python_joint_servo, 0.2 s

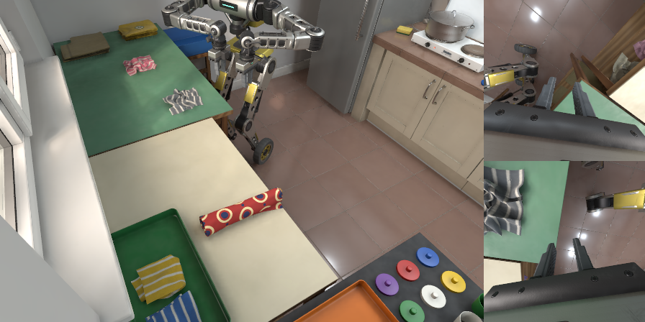R joints 86 -6 -88 90 86 -92 7, 333 120 128, 0 0 -100, -100 1 0, 31. L joints 76 74 -77 126 87 -93 -39, 344 292 130, -1 1 -100, 100 0 -1, 32. Torso joints 375. Base. Camera 1384 1043 919, -56 -42 -72, -60 80 0
right.servo_j([1.497, -0.111, -1.542, 1.564, 1.500, -1.602, 0.114])
right.gripper.move(0.031)
left.servo_j([1.333, 1.287, -1.343, 2.191, 1.517, -1.619, -0.679])
left.gripper.move(0.032)
torso.move(0.375)
base.move(0.000, 0.000, 0.000)

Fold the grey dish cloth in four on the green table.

right.servo_j([1.498, -0.112, -1.543, 1.564, 1.500, -1.603, 0.115])
left.servo_j([1.333, 1.289, -1.343, 2.194, 1.516, -1.617, -0.679])
base.move(0.016, -0.001, -0.109)
